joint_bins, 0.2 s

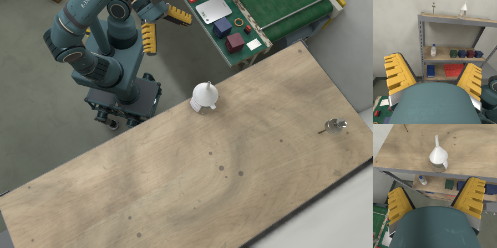R joints 5 4 48 56 -68 95 38, 450 -269 1685, 71 -40 -57, -49 -87 0, 87. L joints 9 -28 -15 112 61 73 84, 348 285 1517, 64 -76 -7, -77 -64 -8, 87. Torso joints 197. Camera 554 -641 2238, -2 29 -96, 97 26 6

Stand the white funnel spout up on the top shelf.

141 124 135 135 134 123 130 254 128 128 127 131 128 128 125 254 142
